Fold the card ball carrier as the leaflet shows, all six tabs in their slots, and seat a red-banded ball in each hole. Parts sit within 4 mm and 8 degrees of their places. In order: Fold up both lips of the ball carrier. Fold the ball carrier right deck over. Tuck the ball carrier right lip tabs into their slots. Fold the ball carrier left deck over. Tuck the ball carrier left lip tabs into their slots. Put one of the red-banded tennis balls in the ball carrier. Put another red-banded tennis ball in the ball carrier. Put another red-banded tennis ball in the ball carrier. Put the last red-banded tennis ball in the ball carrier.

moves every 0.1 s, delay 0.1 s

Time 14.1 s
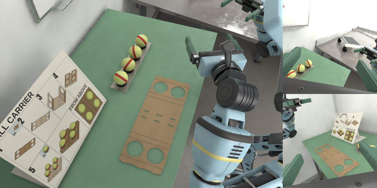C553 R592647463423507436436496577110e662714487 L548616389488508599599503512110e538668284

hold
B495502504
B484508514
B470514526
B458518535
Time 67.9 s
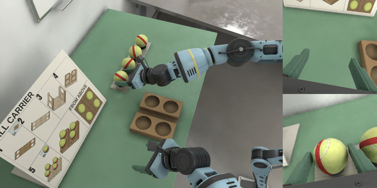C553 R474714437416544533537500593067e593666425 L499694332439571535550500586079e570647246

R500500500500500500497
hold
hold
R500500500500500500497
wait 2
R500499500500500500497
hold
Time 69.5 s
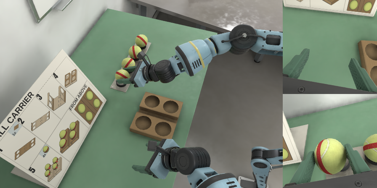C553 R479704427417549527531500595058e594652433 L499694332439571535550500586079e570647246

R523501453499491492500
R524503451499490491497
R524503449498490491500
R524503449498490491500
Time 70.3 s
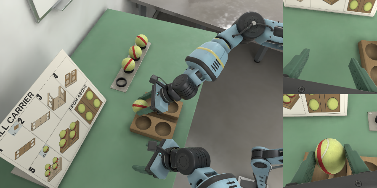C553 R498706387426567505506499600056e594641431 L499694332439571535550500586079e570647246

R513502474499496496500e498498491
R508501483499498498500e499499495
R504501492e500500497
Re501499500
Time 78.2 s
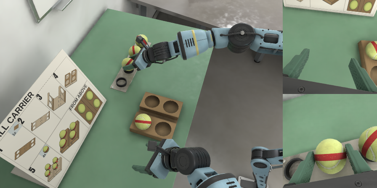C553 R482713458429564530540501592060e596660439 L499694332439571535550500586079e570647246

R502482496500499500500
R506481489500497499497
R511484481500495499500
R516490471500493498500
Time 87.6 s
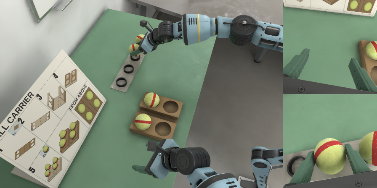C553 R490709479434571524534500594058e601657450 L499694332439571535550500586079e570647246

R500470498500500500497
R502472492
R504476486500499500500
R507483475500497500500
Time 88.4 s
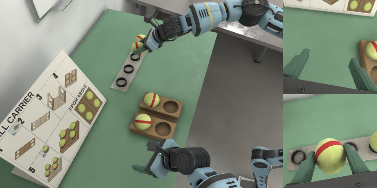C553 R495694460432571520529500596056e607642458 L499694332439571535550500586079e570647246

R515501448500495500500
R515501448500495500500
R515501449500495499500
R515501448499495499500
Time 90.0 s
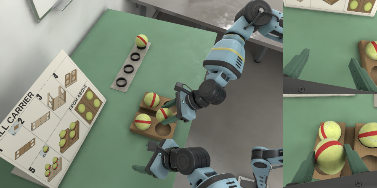C553 R520703375429571502502500600055e597632435 L499694332439571535550500586079e570647246

R505509486499499500500
R502504493500499500500
hold
R500500500
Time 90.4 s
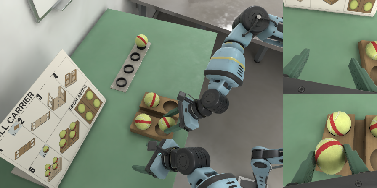C553 R522706370429571500501500600055e595636430 L499694332439571535550500586079e570647246

hold
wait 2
R497503501
R495507503
R494511503
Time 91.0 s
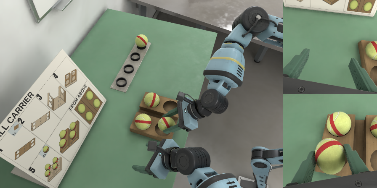C553 R521707370429571500501500600055e595636430 L499694332439571535550500586079e570647246

R493513503
R496513502e498508498
R499513501e498506497
R500510500
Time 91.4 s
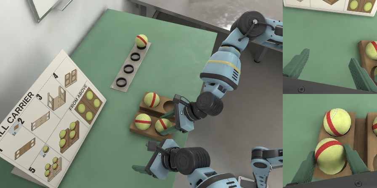C553 R519713371429571500501500600055e594640430 L499694332439571535550500586079e570647246

R500507500
hold
R500501500500500500525
hold
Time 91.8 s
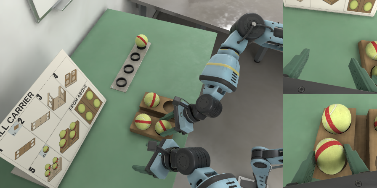C553 R519715371429571500501500600055e594642429 L499694332439571535550500586079e570647246

hold
hold
hold
hold
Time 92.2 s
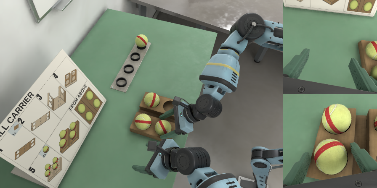C553 R519715371429571500501500600080e594642429 L499694332439571535550500586079e570647246

hold
R502497500
R503492500
R505486500
R507482501
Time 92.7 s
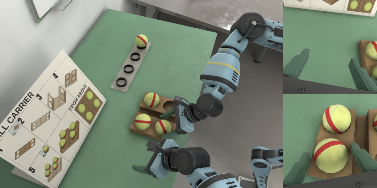C553 R520713371429571500501500600080e594639430 L499694332439571535550500586079e570647246

R507479506500501500500
R507478512500502500500e507482511
R504483522500503501500e509483516
R500488532500503501500
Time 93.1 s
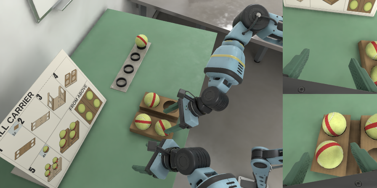C553 R523704375429570502503500600080e597633435 L499694332439571535550500586079e570647246

R496494542500504500500
R493497549501506501500e512496527
R493500552501506501500e513499528
R493499552500506501500e514500528
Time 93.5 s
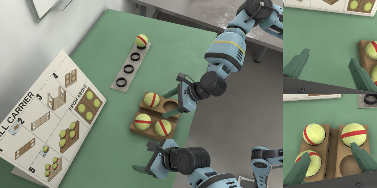C553 R522702391428570506509500600080e601631444 L499694332439571535550500586079e570647246

R493500553500506501500e514501526
R492499554501506501500e514502524
R492499553501506501500e514504523
R493500553500506501500e514503521
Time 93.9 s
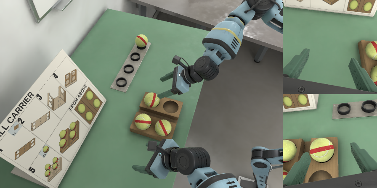C553 R519702413428568513517500598080e607632455 L499694332439571535550500586079e570647246

R493500553500506501500e514502519
R493499553500506501500e514510521
R493499552501506501500e514514521
R493500553501506501500e513510517
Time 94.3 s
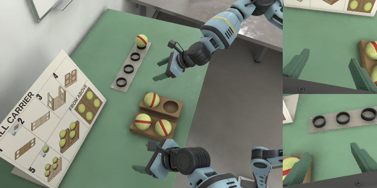C553 R516701436429567519526500597080e614634465 L499694332439571535550500586079e570647246

R493500553500506502500e512507514
R493500553500506502500e510505511
R493500552500506501500
R493501552501505501500
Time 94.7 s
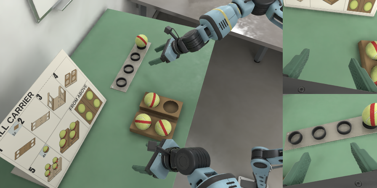C553 R512701462429566527535500594080e619638471 L499694332439571535550500586079e570647246

R494504551501505501500e505517509
R494504550500505501500
R495505545500504501500
R495504537500503501500
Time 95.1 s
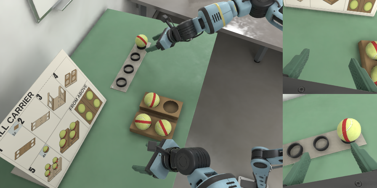C553 R510703484431565532542500591080e620645474 L499694332439571535550500586079e570647246

R497505526
R498503516501501500500
R499501508
hold
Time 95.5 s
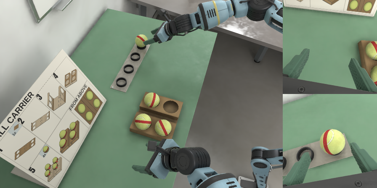C553 R508704494431564534544500590080e620647474 L499694332439571535550500586079e570647246

hold
hold
R495503503
R490507506
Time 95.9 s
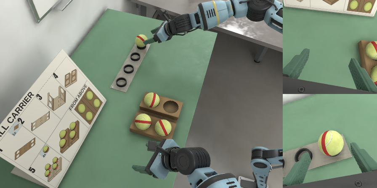C553 R508704494431564534544500590080e620647474 L499694332439571535550500586079e570647246

R486513508
R483516510
R484516509
R486512507
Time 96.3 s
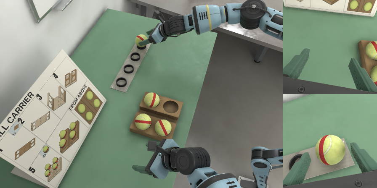C553 R502710498431564534544500590080e614653468 L499694332439571535550500586079e570647246

R491508505
R494505503
hold
hold
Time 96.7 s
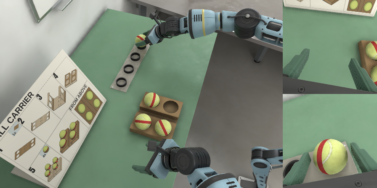C553 R498713500431564534544500590080e608660461 L499694332439571535550500586079e570647246

hold
hold
R500500500499500500497
hold
R500501500500500500497
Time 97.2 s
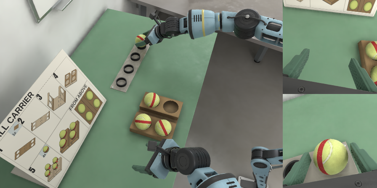C553 R498713500431564534544500590077e608660461 L499694332439571535550500586079e570647246

hold
R500500500500500500497
hold
R500500501500500500497
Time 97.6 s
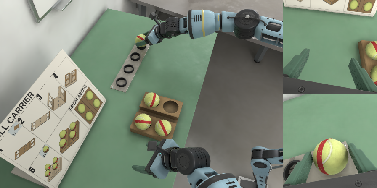C553 R498713500431564534544500590071e608660461 L499694332439571535550500586079e570647246

hold
R500500500500500500497
hold
R500500500500500500497
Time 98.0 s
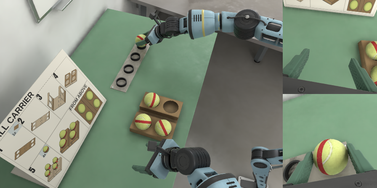C553 R498713500431564534544500590066e608660461 L499694332439571535550500586079e570647246

hold
hold
R500499500500500500497
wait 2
R500500500500500500497
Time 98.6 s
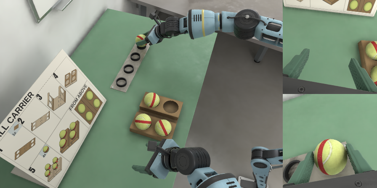C553 R498713500431564534544500590061e608660461 L499694332439571535550500586079e570647246

hold
R500497500
R500492499
R501486498500500500497
R502482495
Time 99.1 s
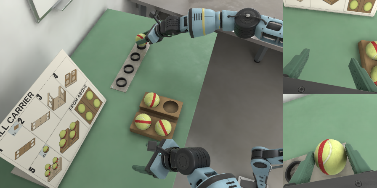C553 R498711500431564534544500590059e608659461 L499694332439571535550500586079e570647246

R504482488500499500500
R507484479500497500500e512475514
R511489467500495499497
R514495459500494499500
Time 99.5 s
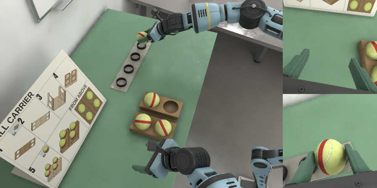C553 R500704493430564532542500591058e612651466 L499694332439571535550500586079e570647246

R516500453499494499500
R516501450499493498500
R516502449500493498500
R516502449500493498497e504492503
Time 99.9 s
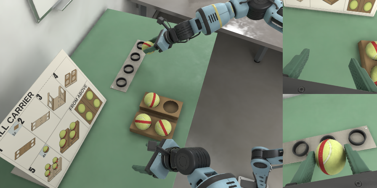C553 R508704470429566524532500595057e618643472 L499694332439571535550500586079e570647246

R516502448499493499500e502492500
R516501448499493499500e499493498
R518503449500493498500e498495497
R516500449500493499500e496495495
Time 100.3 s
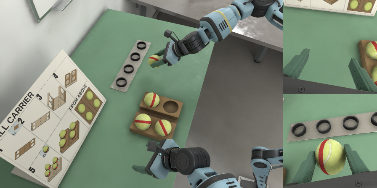C553 R515704448428567516522500598055e619640471 L499694332439571535550500586079e570647246

R517503449499493498500e493498493
R517501449499493498500e493496492
R517501449500493499500e490497489
R517503448500493499500e488499487
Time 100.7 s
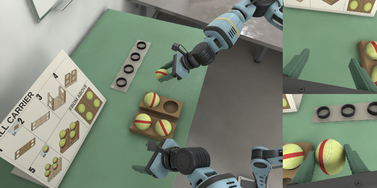C553 R523705425428569509512500599055e615639468 L499694332439571535550500586079e570648246

R516501449499493499500e487498485
R517503451499494498500
R515502457500496499500
R512502464500496499500
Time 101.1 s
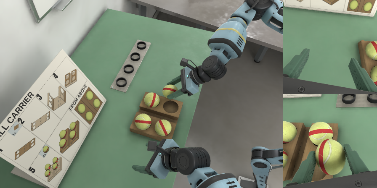C553 R529706407429570502504500600055e611638463 L499694332439571535550500586079e570647246

R508502474
R505501483e494498491
R503501491500499500500
hold
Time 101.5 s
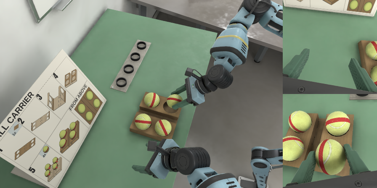C553 R532707397429571500501500600055e607639458 L499694332439571535550500586079e570647246

hold
hold
R497503502
R494506503
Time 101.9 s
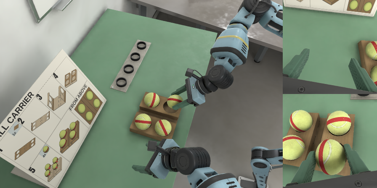C553 R532707397429571500500500600055e607639458 L499694332439571535550500586079e570648246

R493510504
R493513503
R496514502
R498513501
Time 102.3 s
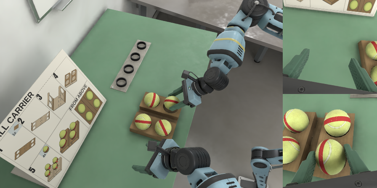C553 R529712398429571500500500600055e606642457 L499694332439571535550500586079e570648246

R500510500
R500507500e499503499
R500503500e499498498
R500501500500500500525e499498498
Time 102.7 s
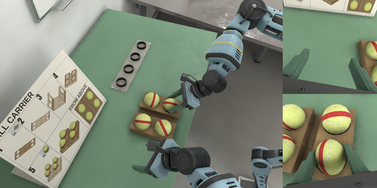C553 R529715398429571500500500600055e605645457 L499694332439571535550500586079e570647246

hold
R500500500
hold
hold
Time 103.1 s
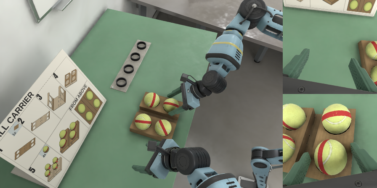C553 R529715398429571500500500600080e605644457 L499694332439571535550500586079e570647246

hold
hold
R502496500
R503491500
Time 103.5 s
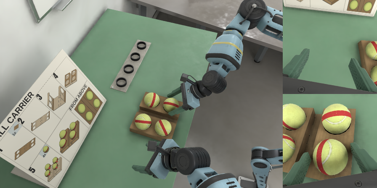C553 R529715398429571500500500600080e605644457 L499694332439571535550500586079e570647246

R506485500
R509480501
R512475507
R514472513e516480515
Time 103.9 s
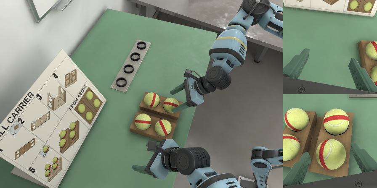C553 R532708399429571500500500600080e607641458 L499694332439571535550500586079e570647246

R517473522e523478521
R519475531e529483526
R518479534e532488528
R516483532e531492525
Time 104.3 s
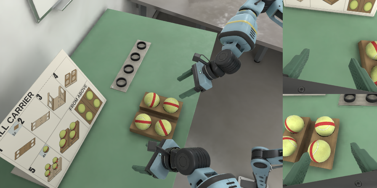C553 R540697409429570500500500600080e617633468 L499694332439571535550500586079e570647246

R512488524e524495518
R508493516e516497511
R503497508
hold
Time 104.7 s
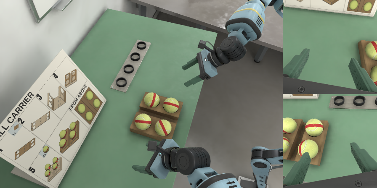C553 R544692418429571500500500600080e628630476 L499694332439571535550500586079e570647246

hold
hold
hold
hold
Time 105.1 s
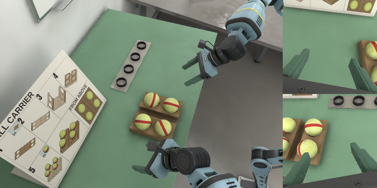C553 R544692418429571500500500600080e628630476 L499694332439571535550500586079e570647246

hold
hold
hold
hold
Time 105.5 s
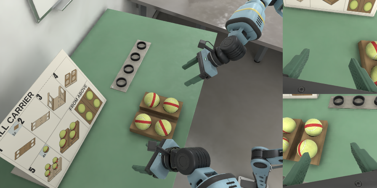C553 R544692418429571500500500600080e628630476 L499694332439571535550500586079e570647246

done
